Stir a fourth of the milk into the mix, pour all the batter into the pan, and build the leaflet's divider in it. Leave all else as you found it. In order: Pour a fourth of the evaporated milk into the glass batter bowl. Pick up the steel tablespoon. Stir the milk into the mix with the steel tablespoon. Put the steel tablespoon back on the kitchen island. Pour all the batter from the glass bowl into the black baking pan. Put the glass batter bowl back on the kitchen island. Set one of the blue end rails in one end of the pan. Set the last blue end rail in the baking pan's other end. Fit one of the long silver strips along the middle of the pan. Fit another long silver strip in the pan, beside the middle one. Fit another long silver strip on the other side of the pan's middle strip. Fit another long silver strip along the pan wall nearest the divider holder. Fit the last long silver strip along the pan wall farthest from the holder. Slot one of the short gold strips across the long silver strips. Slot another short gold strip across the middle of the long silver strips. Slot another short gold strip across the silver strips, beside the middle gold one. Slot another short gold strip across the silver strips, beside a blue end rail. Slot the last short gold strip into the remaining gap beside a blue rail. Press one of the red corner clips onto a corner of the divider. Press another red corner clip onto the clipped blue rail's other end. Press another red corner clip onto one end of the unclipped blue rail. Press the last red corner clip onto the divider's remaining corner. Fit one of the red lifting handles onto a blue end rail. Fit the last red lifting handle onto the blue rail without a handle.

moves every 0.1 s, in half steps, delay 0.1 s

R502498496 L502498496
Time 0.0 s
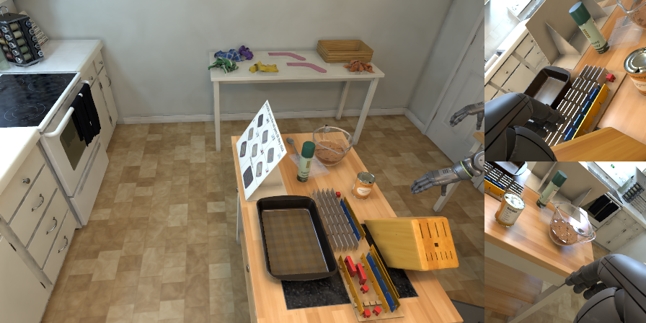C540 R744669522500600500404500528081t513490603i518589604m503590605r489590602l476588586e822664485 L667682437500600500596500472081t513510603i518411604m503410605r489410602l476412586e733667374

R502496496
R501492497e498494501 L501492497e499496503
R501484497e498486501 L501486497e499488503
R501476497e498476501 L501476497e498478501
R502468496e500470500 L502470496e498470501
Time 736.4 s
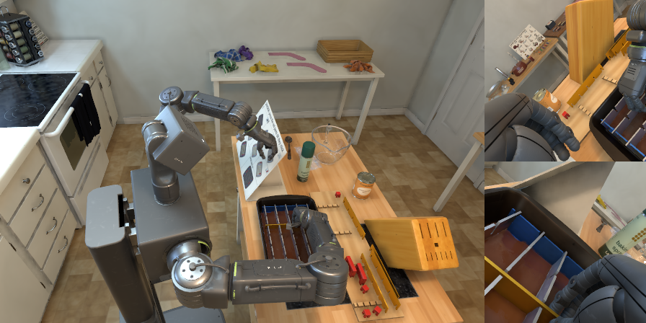C540 R558733439498599512497488599001t513533605i520547606m506547605r491536547l482535543e551663344 L527677475506600499401507512009t513471604i520450606m505450605r492467555l482467550e437644516

Rt500497500i500504500m500504500
Rt500497500i500503500m500502500
Rt500497500i500501500r500498502l500499503
Rr500498505
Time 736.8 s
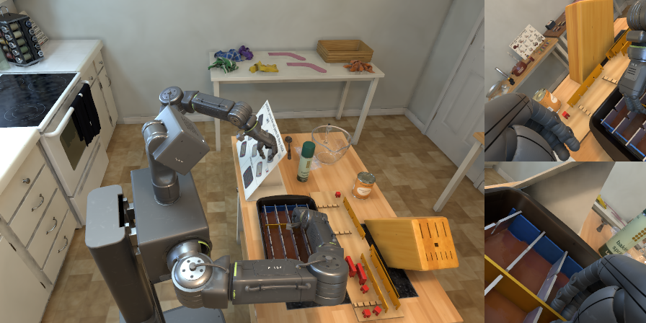C540 R558733439498599512497488599007t513531604i520550605m506551605r491536547l482535543e551663344 L527677475506600499401507512009t513471604i520450606m505450605r492467555l482467550e437644516

Rr500499504l501498505
Rr500500506l500500503
Rl500500502
Rl500500501
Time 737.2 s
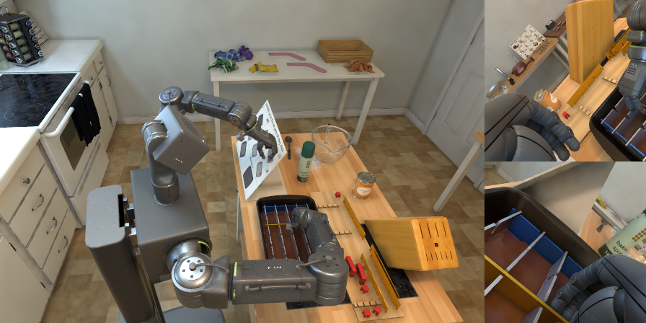C540 R558733439498599512497488599009t513529604i520550605m506551605r491534552l482533547e551663344 L527677475507600499401507512009t513471604i520450606m505450605r492467555l482467550e437644516

Rr500500502l500500501
hold
R498496499l501500501
R498478499
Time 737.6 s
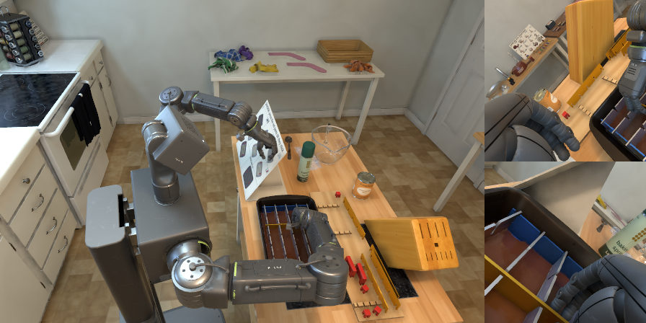C540 R558733439498599512497488599009t513529604i520550605m506551605r491534555l481534549e551663344 L527677475506600499401507512009t513471604i520450606m505450605r492467555l482467550e437644516

R500454496t500501500i500499500m499498500l501499501
R508428486500508500500t501505498i499497499e498448479
R519418471500518500500t500501500i500499500
R535436457498528499500t500506498i499497499m500498499r500500499
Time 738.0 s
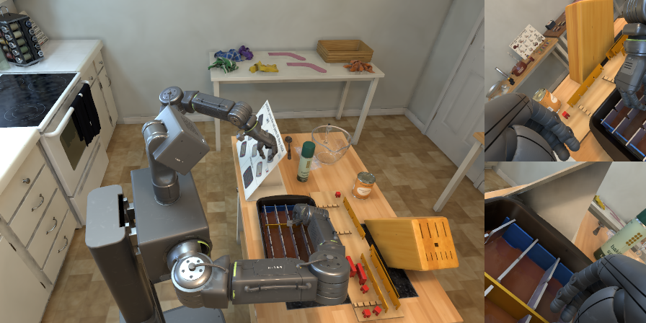C540 R559727439498599512498488599007t513530604i520549605m505549605r491534556l482533550e551659342 L528677475506600499401507512009t513471604i520450606m505450605r492467555l482467550e437644516

R546464442498538499500t501510497i499495499m500496498r500500497l500500498
R556486435500544500500t500498501i500500501m500500501r501500500l500500501
R557494431500546500500i501502501r500500501l500500501e491472456
R557498431500546500500
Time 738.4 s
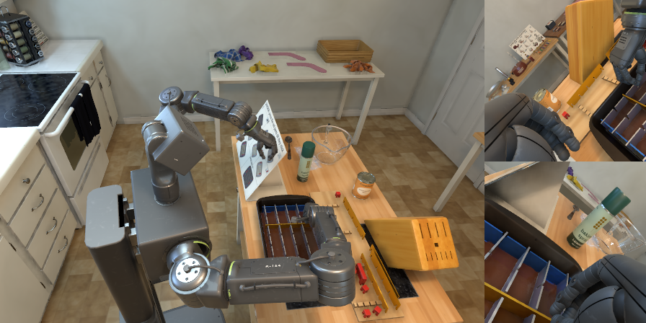C540 R566719431501599512518488598000t513537602i519546605m505546604r492534554l482533549e549647336 L527677475507600499401507512009t513471604i520450606m505450605r492467555l482467550e437644516

R558498430498546499500
R560498430498546499500
R560498430498546499500
R557500431498546499500
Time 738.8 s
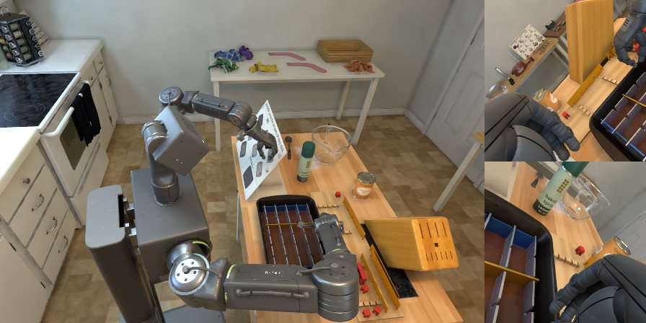C540 R577718419504599511544489589006t513530605i520549606m505548606r491534556l482533550e548646327 L527677475507600499401507512009t513471604i520450606m505450605r492467555l482467550e437644516

R557500431498546499500
R557498431500546500500
R559498432500546500500e493506473
R559498432498548499500
